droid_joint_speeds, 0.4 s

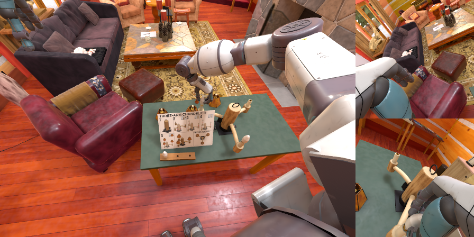R joints 96 46 -114 81 -95 98 -5, 634 -433 860, -1 -1 -100, -74 -67 2, 21, tips 21 38 153, 34 79 154, 9 79 155. L joints 83 34 -36 111 50 -114 46, 688 166 1336, 0 0 -100, -100 0 0, 119, tips 22 14 152, 30 -130 154, 6 -130 154. Torso joints 542. Base. Camera 129 -30 1512, 54 -25 -81, -42 -91 0

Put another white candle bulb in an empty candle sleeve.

[-0.21, 0.03, 0.34, -0.54, 0.91, -0.06, 1.34, 0.95, 0.000, 0.000, 0.000, 0.000, 0.000, 0.000, 0.000, 0.000, 0.000, 0.00, 0.00, 0.00, 0.00, 0.00, 0.00, 0.00, 0.00, 0.000, 0.000, 0.000, 0.000, 0.000, 0.000, 0.000, 0.000, 0.000, 0.001, 0.000, 0.000, 0.000]
